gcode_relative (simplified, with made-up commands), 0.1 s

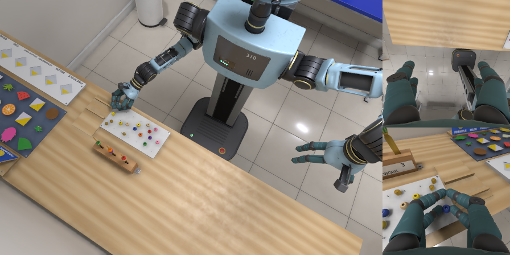R 390 -428 37, 76 -36 -54, -43 -90 0, 0, tips 19 -6 130, 19 7 130, -19 14 131, -19 -15 131. L 404 342 456, 0 0 -100, 0 -100 0, 112, tips 19 66 131, 19 -66 131, -19 -66 131, -19 66 131. Base. Camera 716 68 1078, -36 -12 -93, -47 88 6

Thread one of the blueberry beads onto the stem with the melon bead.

T1 G91 G1 X12.7 Y6.1 Z15.8 A0.0 B0.1 C1.0 S0.2
